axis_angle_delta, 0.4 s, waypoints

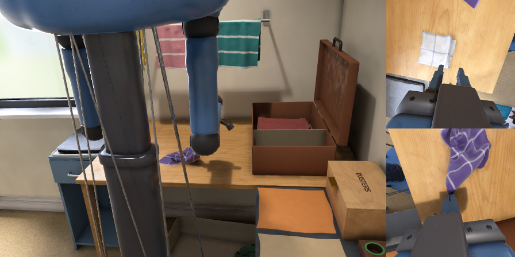R 345 -165 867, 13 19 -97, 99 1 14, 1. L 427 312 911, 10 -24 -96, -99 0 -11, 35. Base. Camera -981 -388 1516, 90 19 -38, 17 -98 -8

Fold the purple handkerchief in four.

right position: -0.7 -1.4 -1.5; rotation: -0.47 0.87 -0.16 2.0; gripper: 0.2
base: 0.0 0.0 0.0
